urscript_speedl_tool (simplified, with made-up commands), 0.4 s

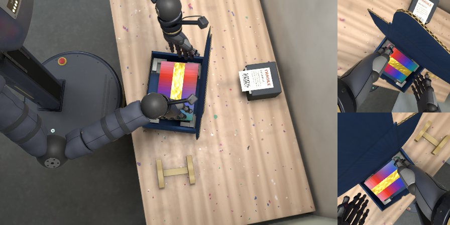R 27 1099 313, 9 59 80, 27 76 -59, 28, tips 56 104 74, 27 143 97, 4 150 106, -17 142 101, -40 123 85. L 36 1066 382, -13 57 -81, -40 -77 -49, 28, tips 55 -104 74, 27 -143 97, 4 -150 106, -17 -142 101, -40 -123 85. Base. Camera 1266, 1 98 21, 100 -1 0

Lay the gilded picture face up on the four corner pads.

right: speedl(in_tool([-0.004, -0.017, 0.010, -0.25, -0.24, -0.56]), a=5)
right: rq_move(176)
right: set_thumb([0.000, 0.000, 0.000])
right: set_index([0.000, 0.000, 0.000])
right: set_middle([0.000, 0.005, -0.007])
right: set_ring([-0.001, 0.003, -0.003])
right: set_little([0.000, 0.000, 0.000])
left: speedl(in_tool([0.015, 0.084, -0.042, 0.17, -0.35, 0.57]), a=5)
left: rq_move(177)
left: set_thumb([0.000, 0.000, 0.000])
left: set_index([0.000, 0.000, 0.000])
left: set_middle([0.000, -0.004, -0.004])
left: set_ring([0.000, -0.007, -0.008])
left: set_little([0.000, 0.000, 0.000])
set_base([0.000, 0.000, 0.000])
